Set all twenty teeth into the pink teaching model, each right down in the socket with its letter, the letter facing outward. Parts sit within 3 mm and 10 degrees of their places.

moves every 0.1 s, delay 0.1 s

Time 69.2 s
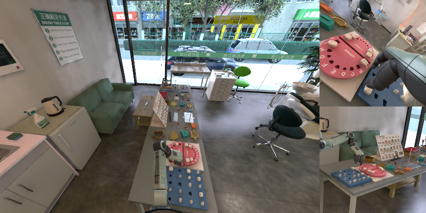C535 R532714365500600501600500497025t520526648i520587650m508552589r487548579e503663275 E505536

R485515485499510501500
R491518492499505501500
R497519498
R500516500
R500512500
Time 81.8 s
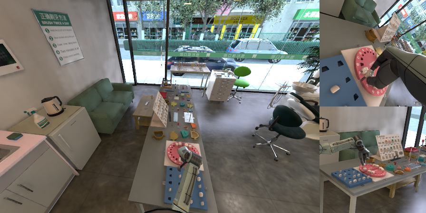C535 R548708368519598506473500596012t519533648i521576650m508554576r487551567e513666262 E505536

R490498512500527499500
R490499512500526500500
R491501512500525500500
R492501512501524499500
R492501511501522499500
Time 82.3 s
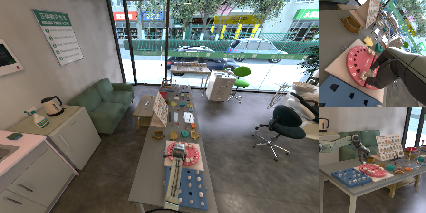C535 R543708375520598495523500597012t519533648i521576650m508554576r487551567e509666264 E505536

R493502509500520500500
R494503508500517500500
R495505507500515500500
R496511504500510500500
R498516502500504500500
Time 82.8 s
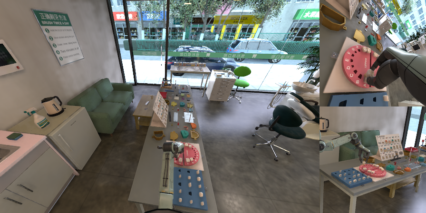C535 R540709379518598489552500585012t519533648i521576650m508554576r487551567e507664272 E505536

R500515500500501500500
R500511500
R500507500
hold
hold
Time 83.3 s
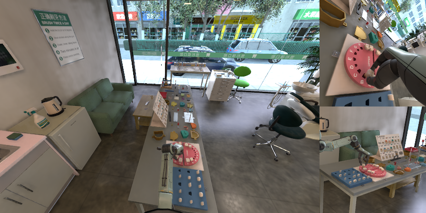C535 R539716379517598488556500583012t519533648i521576650m508554576r487551567e507664273 E505536

hold
R501501499t504522494i503479493r500501500
R501503499t504523493i503478492
R501506499
R500508500
R500508500
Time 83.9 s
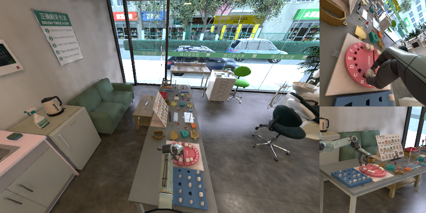C535 R540717379517598488556500583012t520533648i521575650m508554576r487552567e507664272 E505536

R500508500
R500508500
R500508500
R500510500
R500510500
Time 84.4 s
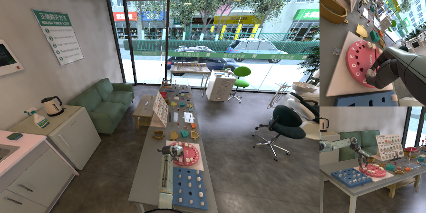C535 R540722379517598489556500583012t520533648i521575650m508554576r487552567e507664273 E505536

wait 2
Rt502517496i503483495
Rt501506499i501494499
R500502499t500499500i500501500
hold
R500501500t500499500
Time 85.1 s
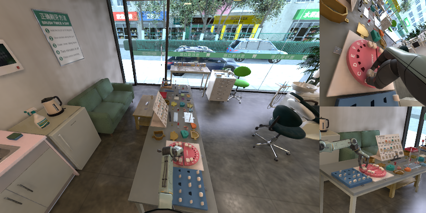C535 R540723379517598489556500583014t520532649i521577650m508554576r487552567e507664273 E505536

R500498500t500499500i500500499
R500492499t500497500i499502500
R500486499t500494500i499508500m500499503r500499503
R500481500t500496500m500497505r500499506
R499478500t500499500m500499509r500499506
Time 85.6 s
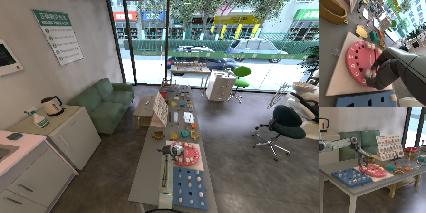C535 R540719379517598489556500583021t520527649i520582650m508553578r487551569e507664272 E505536

R500478500i500501500m500499508r500499507
R500482500m500500504r500499506
R500489501m500500503r500498505
Rm500500503
hold
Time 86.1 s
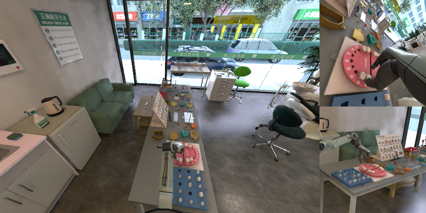C535 R539710379517598489556500583022t520527649i520585650m508551586r487549579e507664273 E505536

Rm500501502r500500501
hold
Rt499496501i499505501
Rt499484502i499518502
Rt499471501i499531500
Rt500468498i500532497
Rt501475497i501521496
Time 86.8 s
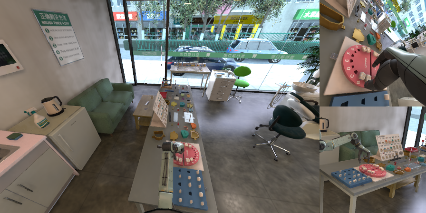C535 R539710379517598488556500583046t519512651i519604652m508552589r487549580e507664273 E505536

hold
Rt500494499
hold
hold
hold
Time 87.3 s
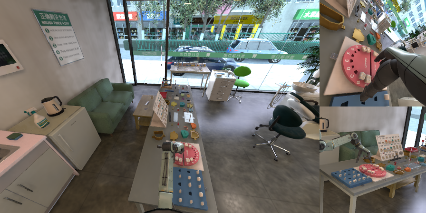C535 R539710379517598488556500583082t519487647i520625648m508552589r487549580e507664273 E505536

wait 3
R502500494500504500500t500505502i500491502
R504501489500508500500t500509502i500487502
R505501486500510500500t500511501i500486501
R506502484500510500500t500511500i500488500
R507502483500511500500t500509499i500490499
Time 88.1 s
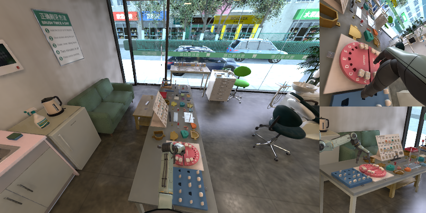C535 R541710376516598487562500578070t520494649i520614650m508552589r487549580e506664271 E505536

R507502483500511500500t500509499i500490494
R506502484499511500500t500509499i501490488
R506502483499511500500t500509495i502490484
R506502484500511499500t501511487i502491486
R506502484500511499500t502511482i502491493
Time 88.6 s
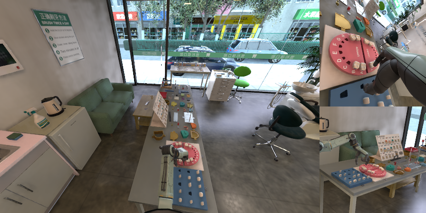C535 R544712365512598484578500562042t520511647i521593638m508552589r487549580e506665267 E505536

R506502484499511500500t501509485i501491497
R506503483499511500500t501508492i501495499
R506503483500511500500t500509498i500495500
R506503484500511500500t500509499i500495500
R506503484499511500500
